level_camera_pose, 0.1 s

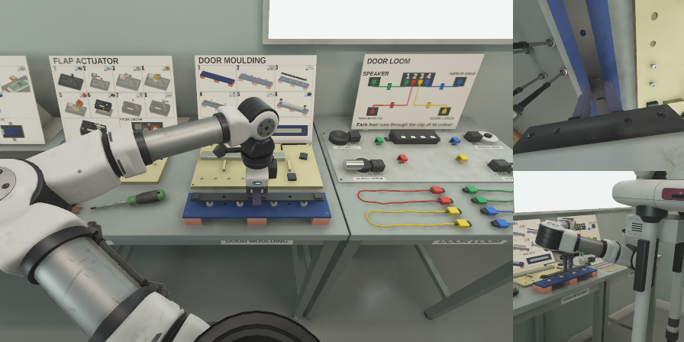R 1 451 375, 0 100 -1, 0 1 100, 23. Base. Head 0 44. Camera 509, 0 69 72, 100 0 0
R500613344500600499500501600023 B500500500 E500500

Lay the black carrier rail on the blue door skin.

R500615344500600499500501600000
